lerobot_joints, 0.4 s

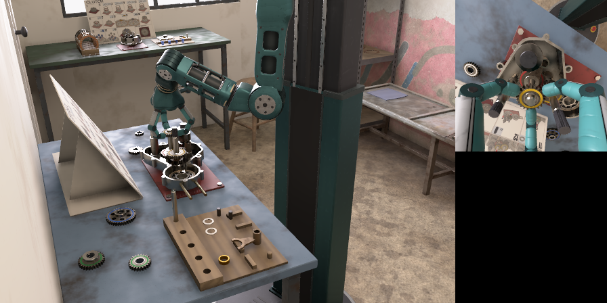R joints 54 -4 120 -34 -90 -131, 207 -283 909, -1 -3 -100, 36 93 -3, 41, tips 0 -29 136, 25 14 136, -25 15 136. Torso joints 761. Base. Camera 933 766 1451, -61 -67 -43, -73 68 -3
{"j1.pos": 53.7, "j2.pos": -4.1, "j3.pos": 120.4, "j4.pos": -34.0, "j5.pos": -90.3, "j6.pos": -131.0, "grip.pos": 28, "thumb_x.pos": 0.0, "thumb_y.pos": -28.8, "thumb_z.pos": 136.5, "index_x.pos": 24.9, "index_y.pos": 14.4, "index_z.pos": 136.2, "middle_x.pos": -25.4, "middle_y.pos": 14.7, "middle_z.pos": 136.0, "t1.pos": 761.3, "forward.pos": 0.0, "left.pos": 0.0, "turn_left.pos": 0.0}

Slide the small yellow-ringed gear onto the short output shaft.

{"j1.pos": 53.7, "j2.pos": -5.8, "j3.pos": 113.4, "j4.pos": -34.3, "j5.pos": -83.0, "j6.pos": -126.1, "grip.pos": 18, "thumb_x.pos": 0.0, "thumb_y.pos": -21.8, "thumb_z.pos": 133.3, "index_x.pos": 15.6, "index_y.pos": 7.2, "index_z.pos": 131.2, "middle_x.pos": -16.4, "middle_y.pos": 5.6, "middle_z.pos": 130.0, "t1.pos": 761.4, "forward.pos": 0.0, "left.pos": 0.0, "turn_left.pos": 0.0}
